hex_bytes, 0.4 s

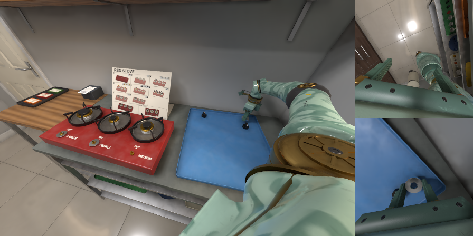R 436 481 582, 0 100 1, 70 -1 71, 42. L -457 235 -96, 0 100 0, 76 0 65, 110. Base. Head -41 40. Camera 518, 0 64 77, 100 0 0

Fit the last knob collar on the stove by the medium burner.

95C4E965681B8027E4B61800800800800800800000800800800800800
